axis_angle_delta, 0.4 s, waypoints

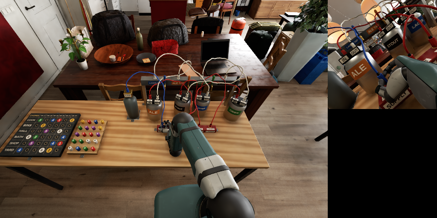R 641 184 60, 62 77 -15, 78 -62 6, 2, tips 18 35 105, 18 59 107, 7 45 63. Base. Camera 18 172 949, 65 -1 -76, -1 -100 0

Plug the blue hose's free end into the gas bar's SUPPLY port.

position: -0.4 -0.2 -1.1; rotation: 0.06 0.73 -0.68 0.1; gripper: 0.0; thumb: 0.4 2.2 -1.4; index: 0.5 -2.2 -1.6; middle: 0.0 0.0 0.0
base: 0.0 0.0 0.0
